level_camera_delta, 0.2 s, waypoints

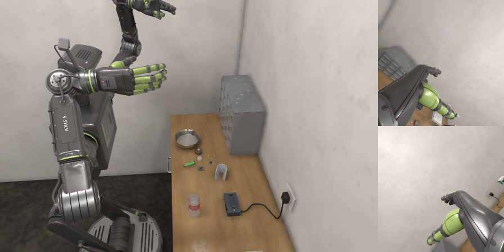R -120 313 683, 65 1 76, 76 -4 -65, 96, tips 15 -12 123, 21 106 124, 4 106 125, -13 107 122, -28 104 102. L -118 292 1163, 49 7 -87, -84 -24 -49, 96, tips 15 12 123, 23 -106 124, 6 -106 125, -10 -40 79, -22 -40 84. Camera 1074, -1 61 79, 100 1 0

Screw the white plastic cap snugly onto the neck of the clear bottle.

R500500500 L500500500t500500500i500500500m500500500r500501487l501502479
